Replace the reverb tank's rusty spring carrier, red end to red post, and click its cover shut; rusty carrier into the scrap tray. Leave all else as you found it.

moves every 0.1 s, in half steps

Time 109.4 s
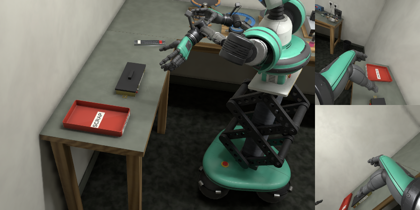C542 R567700650423499436438476575096t515488623i521606624m504606625r487607622l472604602e692750667 L514693540413549497497500600096t515512623i521394624m504394625r487393622l472396602e576651491

hold
B502503504
B507509514
B514519529
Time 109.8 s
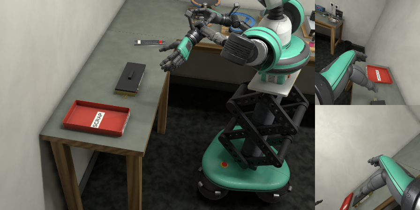C542 R564699648425499434436476573096t515488623i521606624m504606625r487607622l472604602e689750667 L513693536413549495494500600096t515512623i521394624m504394625r487393622l472396602e576651489

B521529543
B527538556
B532544565
B535549573
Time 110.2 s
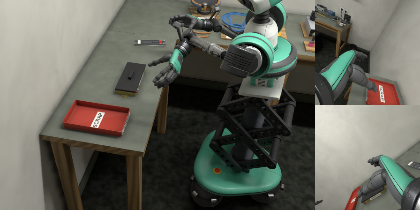C542 R535700624437499423425476562096t515488623i521606624m504606625r487607622l472604602e660750664 L503693506415549481478500598096t515512623i521394624m504394625r487393622l472396602e574651471

B536552577
B536553579
L501500496 B535552576
B533548571
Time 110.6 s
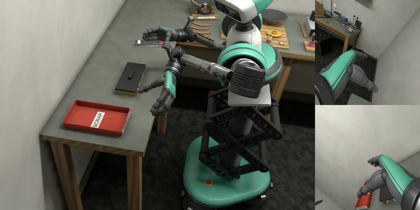C542 R505700585455499411413476544096t515488623i521606624m504606625r487607622l472604602e618750652 L500694463421550463457500590096t515512623i521394624m504394625r487393622l472396602e576651445

B529542563
B525535553
B520527540
B513517526
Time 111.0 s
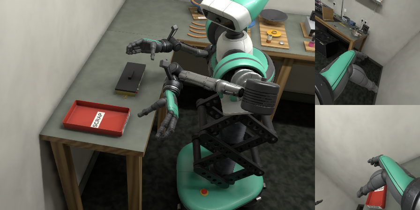C542 R490700557468499405408476531096t515488623i521606624m504606625r487607622l472604602e590750638 L502694435427550452445500584096t515512623i521394624m504394625r487393622l472396602e582651427

B505507512
hold
hold
hold
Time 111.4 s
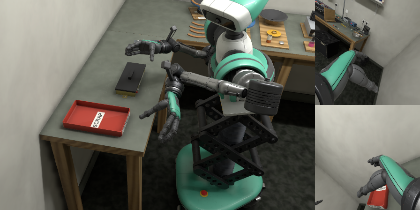C542 R491699556469499405408476530096t515488623i521606624m504606625r487607622l472604602e587750636 L504693434428549451444500583096t515512623i521394624m504394625r487393622l472396602e583651425

hold
hold
hold
hold
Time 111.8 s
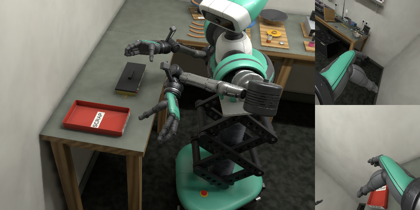C542 R490700555469499405408476530096t515488623i521606624m504606625r487607622l472604602e587750636 L503693433428549451444500583096t515512623i521394624m504394625r487393622l472396602e583651425

hold
hold
hold
hold
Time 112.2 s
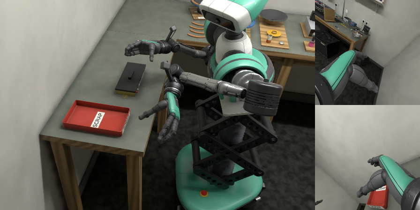C542 R490700555469499405408476530096t515488623i521606624m504606625r487607622l472604602e587750636 L503693434428549451444500583096t515512623i521394624m504394625r487393622l472396602e583651425

Li501500500r500508501l500501501
Li502500500m501500500r500538496l502520507
Lm502500500r502563471l505552498
Li502500500r502554450l507563471
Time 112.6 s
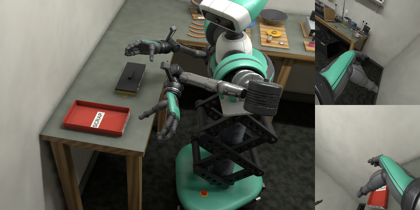C542 R490700555469499405408476530096t515488623i521606624m504606625r487607622l472604602e587750636 L503693434428549451444500583096t515512623i523395624m505394625r488446607l475434607e583651425

Lr502527451l505542452
Lr501505472
Ll500500484
Ll501500498
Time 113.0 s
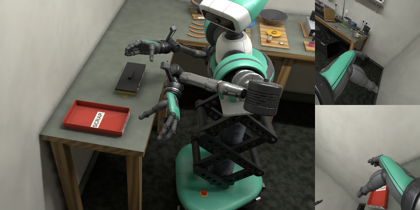C542 R490700555469499405408476530096t515488623i521606624m504606625r487607622l472604602e587750636 L503693434428549451444500583096t515512623i524395624m506394625r490460567l479462563e583651425

Rm500499500 Lr500500499l501500498
Ri498500500m500485500r500492501l500499501 Lr500500499
Ri496500500m500453485r500462496l502480507
Ri495500500m501445465r502437471l505448498
Rm502458453r502446450l507437471 Ll500500499
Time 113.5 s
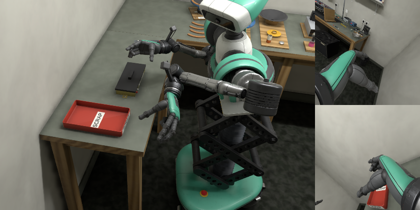C542 R490700555469499405408476530080t515488623i517606624m504562611r487567616l474581609e587750636 L503693434428549451444500583096t515512623i524395624m506394625r490460566l479461561e583651425

Ri498500500m502482464r502473451l505458452
Rr501495472
Rm501498494l500500482
hold
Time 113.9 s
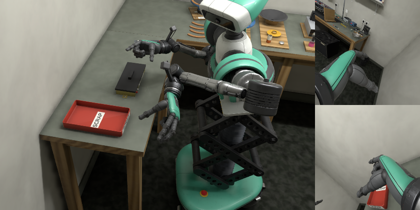C542 R490700555469499405408476530072t515488623i516605624m506544575r490540568l478539562e587750636 L503693434428549451444500583096t515512623i524395624m506394625r490460566l479461560e583651425

Rr500500499l501500498
L498500501502500499500
L491502504507502498500
L484506506512502495500e496498499
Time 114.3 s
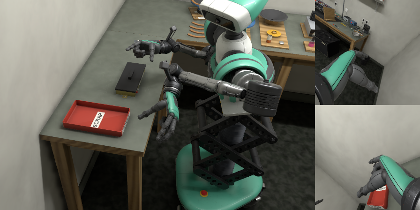C542 R490700555469499405408476530071t515488623i516605624m506543574r490540567l479539560e587750636 L502694434428552453445498583096t515512623i524395624m506394625r490460566l479461560e582651425

L479512509519504493500e494498500
L477522515525506490500e494504498
L482538520536506489500e500512494
L490556528545506485500e503520490
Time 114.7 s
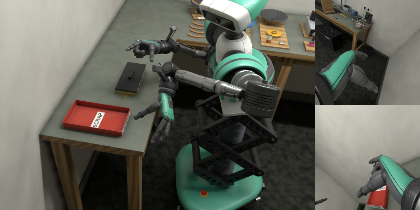C542 R490700555469499405408476530071t515488623i516605624m506543574r490540567l479539560e587750636 L498700438431565468447484583096t515512623i524395624m506394625r490460566l479461560e581652424

L495568540556506484500e504528486
L499576556564506486500e505536483
L500576575572506486500e505540481
L502568592580506488500e505546483
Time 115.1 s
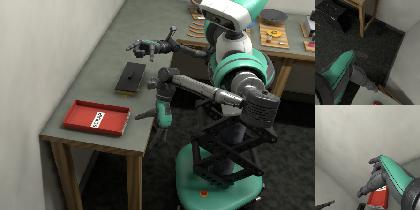C542 R490699555469499405408476530071t515488623i516605624m506543574r490540567l479539560e587750636 L498714450436577499447457573096t515512623i524395624m506394625r490460566l479461560e582658421

L500554608586506490500e505550483
L496532623593504492500e500554484
L486508637603500495500e494562484
L472476648613496502500e492572485
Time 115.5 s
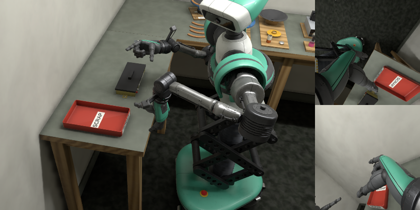C542 R490700555469499405408476530071t515488623i516605624m506543574r490540567l479539560e587750636 L496721480440559553445421526096t515512623i524395624m506394625r490460566l479461560e582669418

L455444650622492508500e487582488
L439410635626484509500
L423386608626474507500
L410376573624466502500e461588508
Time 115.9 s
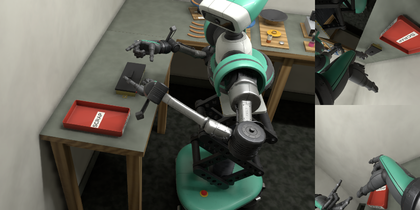C542 R490700555469499405408476530071t515488623i516605624m506543574r490540567l479539560e587750636 L483700506428497569452429448096t515512623i524395624m506394625r490460566l479461560e577687416

L400384539618460493500e454584517
L391406512610454482500e446580525
L385444496600452469500e442578532
L384488491589452454500e435574540
